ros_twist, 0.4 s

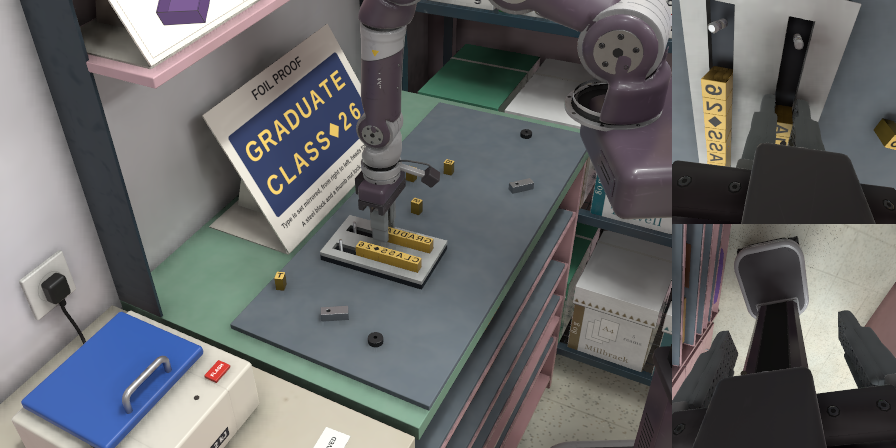R 237 -98 1153, 0 0 -100, 0 -100 0, 94. L 206 516 909, 0 0 -100, 89 -45 0, 17. Base. Camera -892 524 1783, 79 6 -61, 2 -100 -7

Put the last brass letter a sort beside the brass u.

right_twist: {linear: {x: 0.000, y: 0.000, z: 0.000}, angular: {x: 0.00, y: 0.00, z: 0.00}}
right_gripper: {position: 0.094}
left_twist: {linear: {x: 0.001, y: 0.001, z: 0.001}, angular: {x: 0.00, y: 0.00, z: 0.00}}
left_gripper: {position: 0.030}
cmd_vel: {linear: {x: 0.000, y: 0.000}, angular: {z: 0.000}}
